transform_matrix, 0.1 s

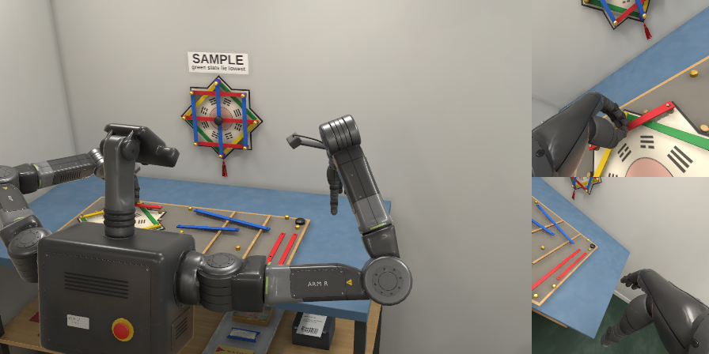R 365 -412 277, 0 0 -100, 100 0 0, 96, tips 15 -12 123, 21 106 124, 4 106 125, -13 107 122, -28 104 102. L 675 323 48, 9 -5 -99, -99 -7 -9, 0, tips 15 -40 123, 23 -51 124, 7 -56 125, -10 -43 56, -22 -42 51. Base. Camera -836 -599 853, 88 27 -39, 28 -96 -3
right matrix: 0.000 1.000 -0.002 0.365 1.000 0.000 0.001 -0.412 0.001 -0.002 -1.000 0.277; gripper: 0.096; thumb: 0.015 -0.012 0.123; index: 0.021 0.106 0.124; middle: 0.004 0.106 0.125; ring: -0.013 0.107 0.122; little: -0.028 0.104 0.102
left matrix: 0.064 -0.994 0.094 0.675 -0.996 -0.069 -0.051 0.323 0.057 -0.090 -0.994 0.048; gripper: 0.000; thumb: 0.015 -0.040 0.123; index: 0.023 -0.051 0.124; middle: 0.007 -0.056 0.125; ring: -0.010 -0.043 0.056; little: -0.022 -0.042 0.051
base: 0.000 0.000 0.000

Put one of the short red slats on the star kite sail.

right matrix: 0.000 1.000 -0.001 0.365 1.000 0.000 0.001 -0.412 0.001 -0.001 -1.000 0.277
left matrix: 0.064 -0.993 0.094 0.675 -0.996 -0.070 -0.051 0.323 0.058 -0.091 -0.994 0.043; thumb: 0.016 -0.044 0.121; middle: 0.006 -0.053 0.123; little: -0.022 -0.042 0.052
